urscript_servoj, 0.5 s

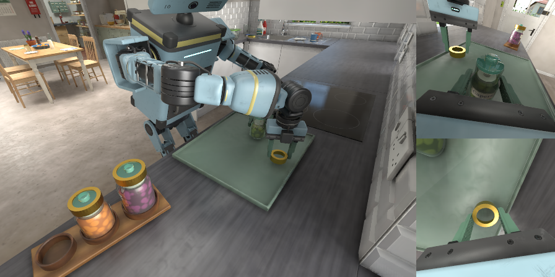R joints 114 18 -103 67 -81 80 -71, 594 -113 953, -1 2 -100, 88 48 0, 54. L joints 70 42 -72 111 -82 20 -40, 460 -7 967, 22 -94 -26, -97 -22 0, 59. Torso joints 457. Base. Camera 742 -659 1381, -53 63 -57, 78 63 -2
servoj([1.9828, 0.3062, -1.7898, 1.1682, -1.4197, 1.4006, -1.2338]) # right
rq_move(130) # right
servoj([1.2301, 0.7350, -1.2523, 1.9384, -1.4253, 0.3552, -0.7063]) # left
rq_move(119) # left
set_torso([0.457])
set_base([0.000, 0.000, 0.0000])

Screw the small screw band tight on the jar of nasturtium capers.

servoj([2.1132, 0.3109, -1.7310, 1.2913, -1.3516, 1.5179, -1.4456]) # right
rq_move(152) # right
servoj([1.2296, 0.7339, -1.2533, 1.9364, -1.4255, 0.3555, -0.7063]) # left
rq_move(142) # left
